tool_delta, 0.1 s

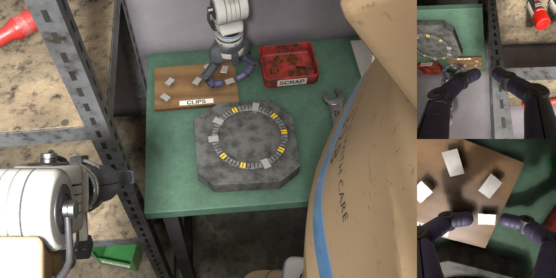R -1 883 743, -2 100 0, 94 2 34, 31, tips 0 -24 130, 0 24 130. L -190 606 340, -4 83 56, -100 0 -7, 14, tips 0 15 146, 0 -15 147. Base. Camera 896, -5 83 55, 100 6 0

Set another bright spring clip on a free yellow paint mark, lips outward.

R499500504500500500494t500504500i500495500 L500500500500500500501t500500500i500500500 B500500500
